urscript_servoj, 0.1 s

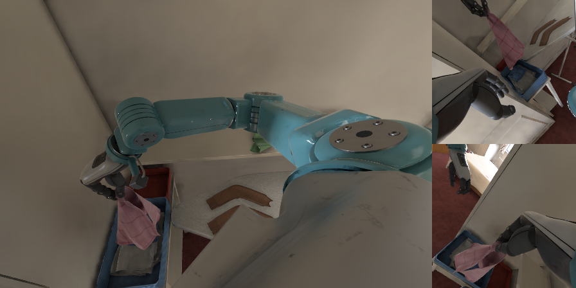R joints 57 41 -63 125 53 -73 29, 393 -78 1306, 1 1 -100, 69 72 1, 0, tips 14 37 125, 21 48 125, 9 50 126. L joints 25 69 -57 126 54 -41 3, 322 219 1174, 1 0 -100, -62 79 0, 31, tips 15 -24 124, 21 -70 125, 4 -70 125. Torso joints 651. Base. Head -49 46. Camera 64 -60 1710, 46 -52 -72, -75 -66 0
servoj([0.9982, 0.7168, -1.1052, 2.1730, 0.9310, -1.2726, 0.5072]) # right
rq_move(255) # right
set_thumb([0.014, 0.037, 0.125]) # right
set_index([0.021, 0.048, 0.125]) # right
set_middle([0.009, 0.050, 0.126]) # right
servoj([0.4350, 1.2045, -0.9956, 2.1978, 0.9414, -0.7221, 0.0502]) # left
rq_move(174) # left
set_thumb([0.015, -0.024, 0.124]) # left
set_index([0.021, -0.070, 0.125]) # left
set_middle([0.004, -0.070, 0.125]) # left
set_torso([0.651])
set_base([0.000, 0.000, 0.0000])
set_head([-0.8505, 0.7993])

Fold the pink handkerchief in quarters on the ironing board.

servoj([1.0155, 0.6829, -1.1146, 2.1558, 0.9497, -1.2938, 0.4944]) # right
set_thumb([0.019, 0.072, 0.109]) # right
set_index([0.018, 0.027, 0.113]) # right
set_middle([0.005, 0.039, 0.120]) # right
servoj([0.4353, 1.2160, -0.9997, 2.1898, 0.9652, -0.7065, 0.0212]) # left
